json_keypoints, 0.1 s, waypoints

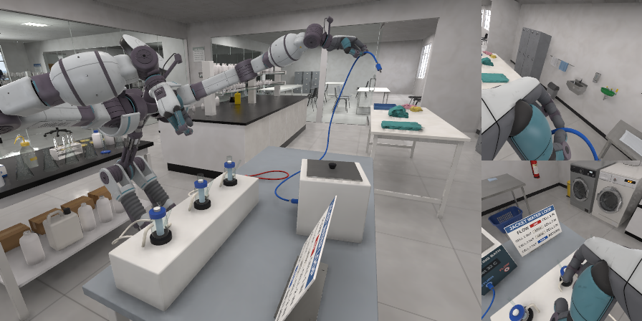R 631 -327 1183, 27 47 -84, 56 -79 -26, 19, tips 24 31 133, 25 85 135, 8 54 93. L 1086 404 1421, 78 -23 -59, -41 -90 -18, 0, tips 25 -44 134, 28 -67 136, 9 -55 83. Base. Camera 1146 -971 1360, -43 84 -33, 89 45 -2
{"right": {"points": [598.5, -382.7, 1284.2, 620.5, -311.5, 1188.1, 642.0, -342.0, 1178.2], "thumb": [24.2, 30.8, 133.1], "index": [25.3, 85.2, 135.4], "middle": [8.4, 54.4, 93.4]}, "left": {"points": [993.0, 432.3, 1491.8, 1082.0, 395.3, 1419.6, 1090.1, 413.2, 1423.2], "thumb": [24.7, -44.4, 133.7], "index": [27.6, -67.5, 135.8], "middle": [8.7, -55.0, 82.6]}, "base": [0.0, 0.0, 0.000]}

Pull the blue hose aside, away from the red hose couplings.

{"right": {"points": [600.1, -382.5, 1284.2, 620.9, -311.4, 1187.8, 642.8, -341.9, 1177.9], "thumb": [24.2, 30.6, 133.1], "index": [25.2, 85.8, 134.7], "middle": [9.2, 54.4, 94.2]}, "left": {"points": [991.8, 432.9, 1492.1, 1080.6, 395.2, 1420.0, 1088.8, 413.0, 1423.6], "thumb": [24.1, -48.8, 131.6], "index": [28.3, -63.1, 133.7], "middle": [8.7, -54.8, 82.0]}, "base": [0.7, 0.1, 0.000]}
